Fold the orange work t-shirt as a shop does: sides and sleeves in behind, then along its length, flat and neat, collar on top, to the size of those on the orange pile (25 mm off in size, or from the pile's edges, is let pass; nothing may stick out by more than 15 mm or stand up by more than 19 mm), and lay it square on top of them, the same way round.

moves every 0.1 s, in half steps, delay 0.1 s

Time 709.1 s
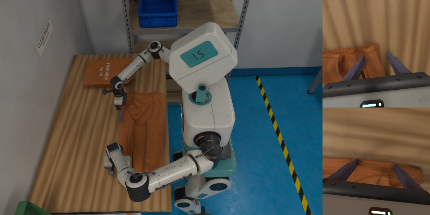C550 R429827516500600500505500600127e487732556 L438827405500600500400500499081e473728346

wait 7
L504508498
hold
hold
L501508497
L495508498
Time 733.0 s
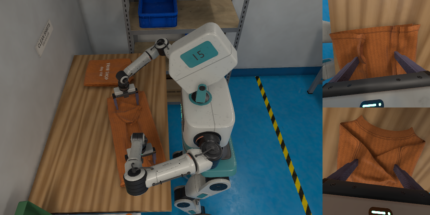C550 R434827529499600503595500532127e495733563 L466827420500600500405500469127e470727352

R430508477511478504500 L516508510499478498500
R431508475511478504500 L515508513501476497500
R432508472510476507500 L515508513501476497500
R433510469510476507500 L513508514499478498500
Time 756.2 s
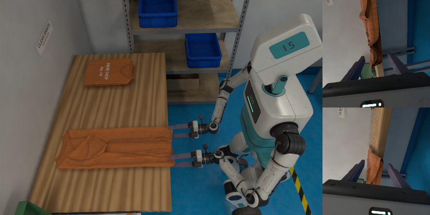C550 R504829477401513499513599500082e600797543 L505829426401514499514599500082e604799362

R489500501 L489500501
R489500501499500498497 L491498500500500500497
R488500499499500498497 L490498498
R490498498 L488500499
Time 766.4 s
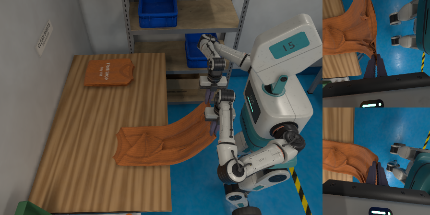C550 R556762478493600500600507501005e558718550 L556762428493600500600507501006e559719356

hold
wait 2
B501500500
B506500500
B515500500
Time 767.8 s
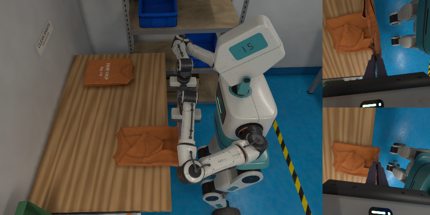C550 R515762478493600500600507501005e521718550 L515763428493600500600507500006e521719356

R500500500 B559500499
B553500499
B546500499
B537500499
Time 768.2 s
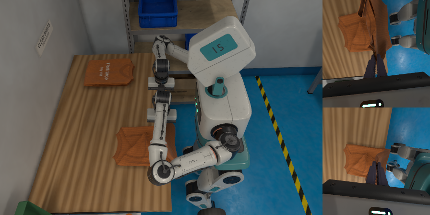C550 R489763478494600500600506500005e495718549 L489763427493600500600507500006e494719356

B527500499
B516500499
hold
hold
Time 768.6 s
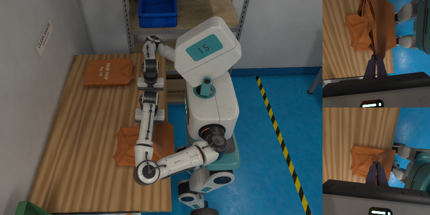C550 R479763478494600500600506500005e482718549 L479763427493600500600507500006e481719356

B500500500
hold
hold
hold
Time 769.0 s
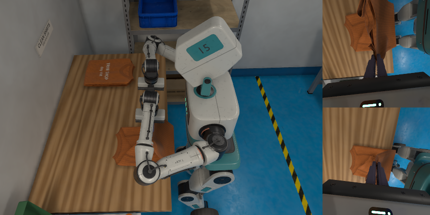C550 R479763478493600500600507500005e482718549 L479763427493600500600507500006e481719356

hold
hold
hold
hold
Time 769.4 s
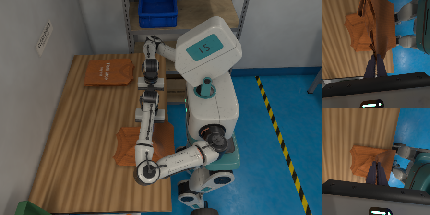C550 R479763478493600500600507500005e482718549 L479762427493600500600507500006e481719356

hold
hold
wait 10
R487512501500500496500e502498504 L489512501500500496500e505496496
R474522501500500491500e505494506 L476522500499500489500e506492493
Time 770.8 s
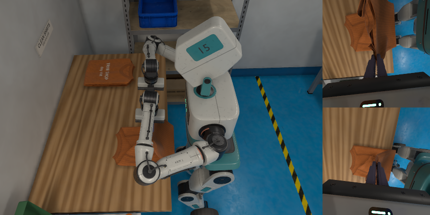C550 R479763478493600500600507500005e482718549 L479762427493600500600507500006e480719356

R465530501499500489500e506488508 L465528501501498488500e508488494
R458532500499498489500e502496504 L461534501501498488500e503498497
R456536501499498489500 L458538500499500489500e495512504
R453540500499500489500 L456540501500500491500e492522510
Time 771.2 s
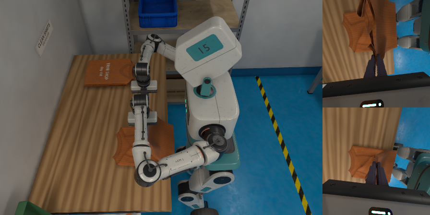C550 R472769478502600500600498501005e483717550 L472769428502600500600498501006e481718355

R456542501500500491500 L456540501500498491500
R461542501500500491500 L461540501499498489500
R462542500500500491500 L462542500501500488500
R462542500500500491500 L464544499502500490500
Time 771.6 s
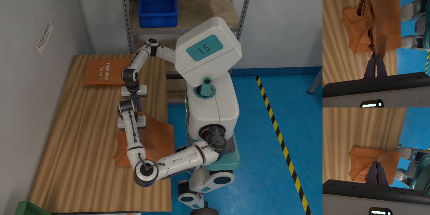C550 R462778478510599500599490501005e481723548 L463778428510599500599490501006e479723358

R466544498499500489500 L466546498500500491500
R468546497499500489500 L467546500500500491500
R469548499500500491500 L469548499500500491500
R469550499500500491500e489516476 L471550498499500489500
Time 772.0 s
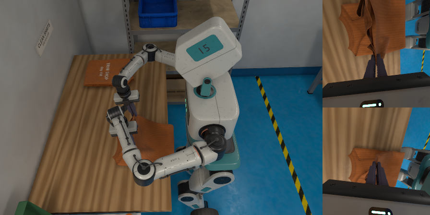C550 R454788478519598500598481501005e478729544 L455788428519598500598481501006e477729362

R471548498499500489500e490518474 L473548499499500489500
R473548499499500489500 L473548499500500491500
R478550499500500491500 L476550500501500493500
R479550499501500493500 L478550499501500493500
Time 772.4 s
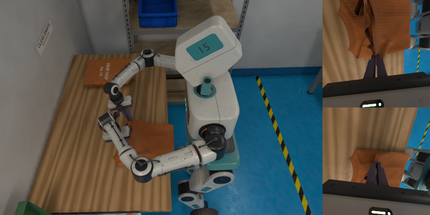C550 R448799478527596500596473501005e475734538 L449799428527596500596473501006e475735368

R480550500501500493500 L479548499500500491500
R480548500500500491500 L482548499500500491500
R484544499500500491500 L485546500501500493500
R488538499501500493500 L487538500499500494500
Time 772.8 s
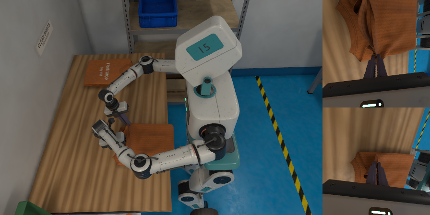C550 R443810478534594500594466501005e474740530 L444810428535594500594465501006e474741375

R491532500500500496500 L491532500500500496500
R494526501 L494526501501500497500
R496522500499500498500 L496522500
R496520502501500497500 L496520500499500498500
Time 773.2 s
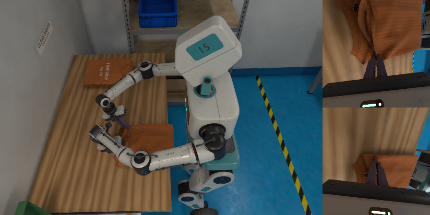C550 R441818478538592500592462501005e473744525 L442818428539592501592461501006e474745380

R497518499501500497500 L496518502
R497512499501500497500 L498512501499500498500
R500506500 L499506498
L500502500
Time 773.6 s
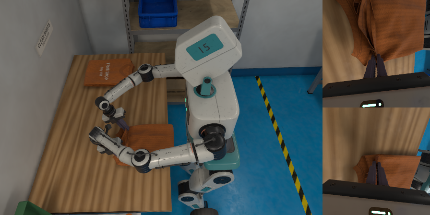C550 R440821478540592501592460501005e473746521 L441821428540592500592460501006e474747384

hold
hold
R500500500
R500500500500500500513 L498500501502500499512
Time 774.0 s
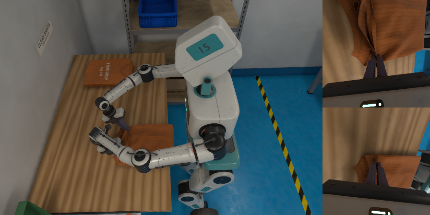C550 R441822478540592501592460501005e473746521 L441822428540592500592460501006e474747384

R497500499 L496500500
R494500501498500501515 L496500500501498502513
L496500500
R496500502499500503500 L496498500499500503500
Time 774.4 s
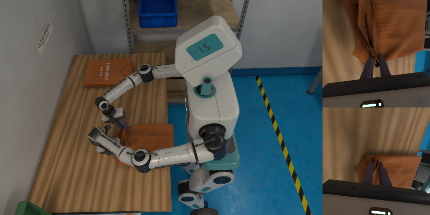C550 R440822478540592500592460501020e473746521 L441822428540592501592460502019e474747384

R497500499
R496500500501500502500 L496500500499500503500
R493500499501500506500 L493502499501500506500
R488500499500500509500 L488500499502500508500
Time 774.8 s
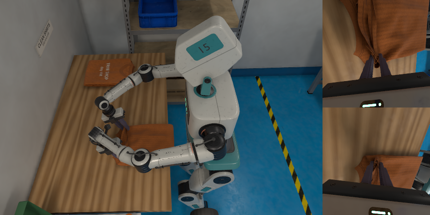C550 R439822478538593500593462501020e473746522 L439822428538593501593462501019e474747384

R485498500500500509503 L485498500500500509503
R480498500500500509500 L482498499500500509500
R479498499500500509500 L481500498500500509500
R479498499500500509497e496486502 L480500500500500509500
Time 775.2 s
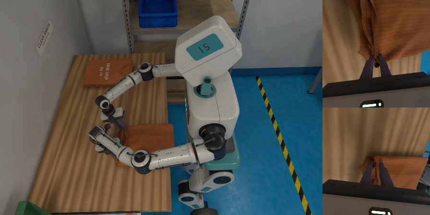C550 R435822478531595500595469501023e473745523 L436821427531595501595469501022e474746382

R479498499501500511500e498488505 L478498501501500511497e497488495
R478498501499500512500e500494509 L478498499499500512500
R478498499499500512496 L477496498499500512500
R478496499499500512500 L478496499501500513500
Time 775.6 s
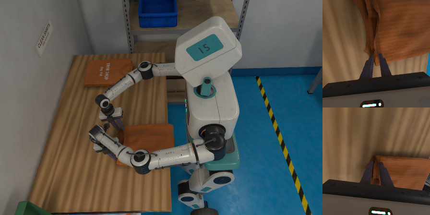C550 R431821478523597500597477502023e473743524 L431821428523597500597477501019e473744381

R479494499500500513500 L479494499500500513500
R484492499500500513510 L485492500500500513505
R487484501499500518506 L489482501499500518500
R489470501500500524511 L488470499500500524511
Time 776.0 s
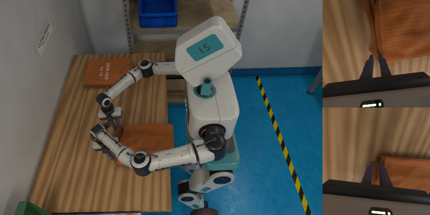C550 R426820478513599500599487502019e473742527 L427819428513599501599487501019e474743378

R491458500499502527500 L491460500499500527500
R494452501499502527507 L493452499499500527512
R498446501499500527500 L498448501499500527500
R504444498498498529527e514466544 L504444500498500529513e511464462
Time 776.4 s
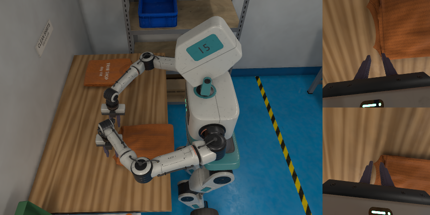C550 R425810478492600500600508501032e475737536 L425810427492600500600508501039e475737368

R511442499499500531500e518464543 L511442499499500531500e513462461
R518444501499500531508 L515442500501500530508
R516450501500500529500 L515450500500500529500
R512460501499500527500 L512460501497500528500
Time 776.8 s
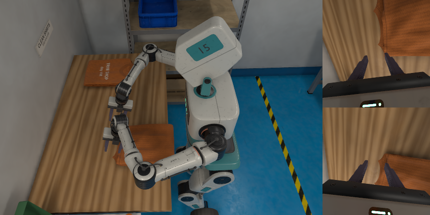C550 R427797478468595499595532501060e479729546 L428797427468595500595532502060e478730359

R506478499499500516500 L505478502499500516500
R502494499500500504500 L503494501500500504500
hold
hold
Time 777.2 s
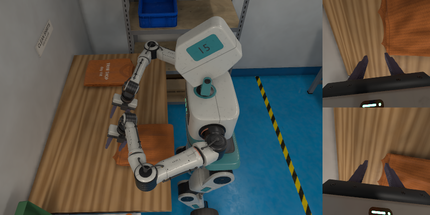C550 R428793478458591499591542501060e481727550 L429793428458591500591542502060e480728356

hold
B494500500
B483500500
B471500500
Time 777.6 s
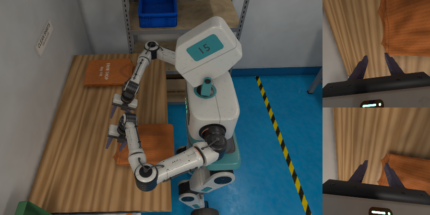C550 R430793478459591499591541501060e482727549 L430793428458591500591542501060e480728356

B460500500
B452500500
B445500500
B440500500
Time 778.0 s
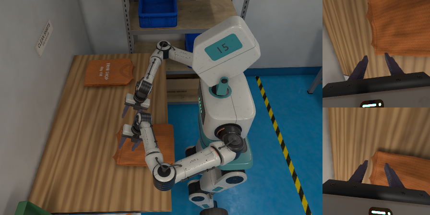C550 R449793478458591499591542501060e498727550 L449793428458591500591542501060e497728356

B437500500
B437500500
B440500500
B444500500
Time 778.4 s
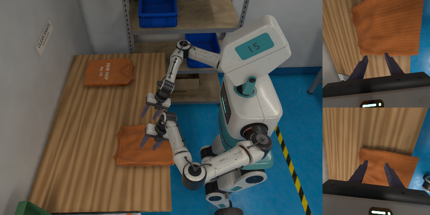C550 R477793478458591499591542501060e526727550 L478793428458591500591542501060e525728357

B450500500
B458500500
R498502501 B469500500
B480500500
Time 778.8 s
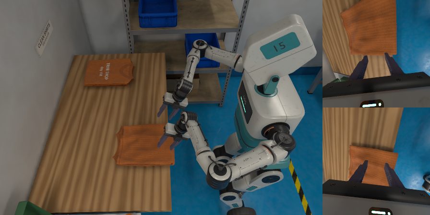C550 R498793479458591499591542501060e549727550 L499793428458591500591542501060e548728357

B491500500
hold
hold
hold
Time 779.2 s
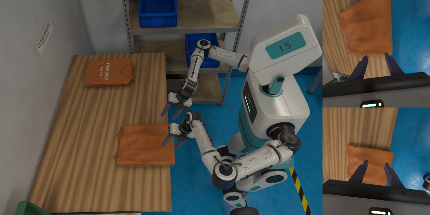C550 R502793479458591499591542501060e554728550 L502793428458591500591542501060e553728357

hold
L500500500
hold
hold
R513514500500500515500 L513514500499500516500
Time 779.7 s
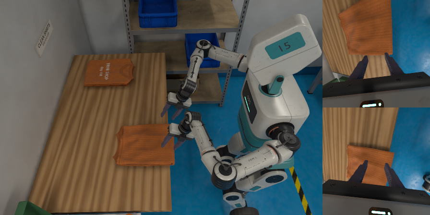C550 R502793479458591499591542501060e554728550 L502793428458591500591542501060e553728357

R528530503501500530503 L529530500498500529503
R540538501499500536500 L540538501498500534500
R544542499499500536505 L545542501499500536505
R542546500498500534500 L543546502499500536500
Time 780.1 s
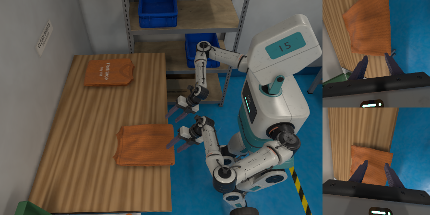C550 R508800479439580500580561501061e556732553 L509800428440580499580560501065e554732355

R538546500498500534500 L536544501499500536500
R529544500499500536500 L528544503499500536500
R522542499499500536504 L523544502499500536504
R518542501499500536500e501562469 L519542502499500536500
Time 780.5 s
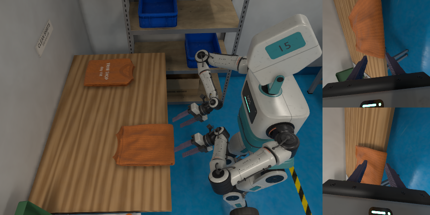C550 R516810479420561499561580500069e556746551 L517810429420560499560580501069e553745359

R515540500500500538500e504564465 L516540501499500536500
R511538499500500538500e516574473 L511538499499500536500e514568531
R506536499501500535500e528578480 L504536500498500534500e525574521
R496534500500500529500e532568487 L496536500498500529500e530568513
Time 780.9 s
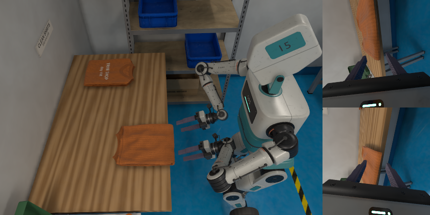C550 R519819479407536499536593500069e558761544 L520819428407536499536593501069e555760367

R486534498498498525500e531556495 L487534501500502524500e531556505
R479526497499498522500e529546495 L478526501499502522500e528546503
R475518498500500520500e527536496 L473518499499500521500e525538502
R470508501500500513500e521522503 L471510498499500512500e521524493
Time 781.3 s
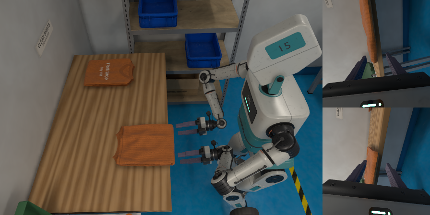C550 R516826479402517499517598500069e565774542 L517826429401517499517599500069e562773369

R467502500500500504496e513508509 L466502498502500504496e515512484
R462498500e502498508 L463500497e511506482
R462498498499500498493 L464498499500502500493e510504484
R466498498 L467498500e504498489
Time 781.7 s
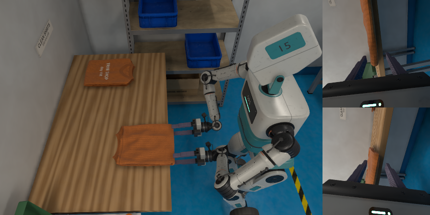C550 R508826479401513499513599500062e568777542 L509826428401513499513599501067e566777367

R473498499 L473498499
L485498500
R496500500
R500500500
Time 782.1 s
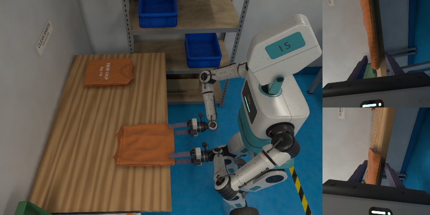C550 R504826479401514499514599500062e567776542 L504826428401513499513599500062e566777366

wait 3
R500498500500498500483 L500498500499498498483
R500496500500498500468 L499496498499498498468
R503498501 L502498499
R503502501500500500460 L502500499500500500460
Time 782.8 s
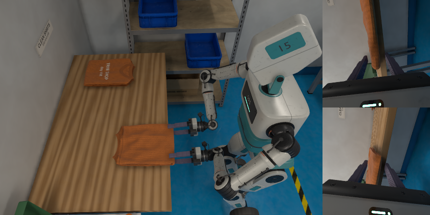C550 R504825479401514498514599500062e567775543 L504825428401514498514599500062e566777366

R503504501500500500468 L503502501500500500460
R502504499500500500472 L502504499500500500460
R502506499 L502506499
R503508501 L502508499
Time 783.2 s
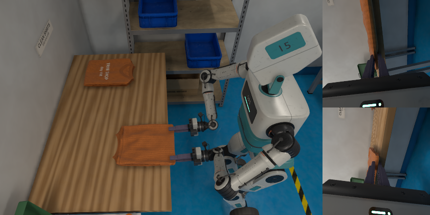C550 R504826479401514498514599500008e567776543 L505826428401514498514599500008e566777366

L503506501
R502502499
hold
R500500500
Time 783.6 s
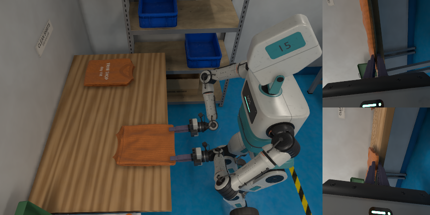C550 R504827479401514498514599500008e567776543 L505827428401514498514599500008e566777366

hold
hold
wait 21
R503494501502500490500 L504494500502500490500
R507486501502500481500 L506484499502500481500
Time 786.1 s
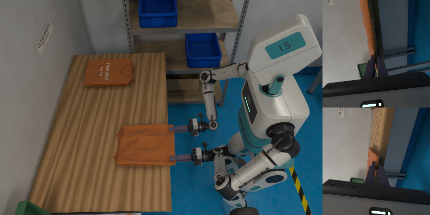C550 R505827479401515498515599500008e567776543 L505827428401515498515599500008e566777366

R509478500501500479500 L509478500501500478500
R509472500500502480500 L509472500500500480500
R509470500500502480500 L509470500500500480500
R509468500501500479500e488464517 L508468498501500479500e487466482
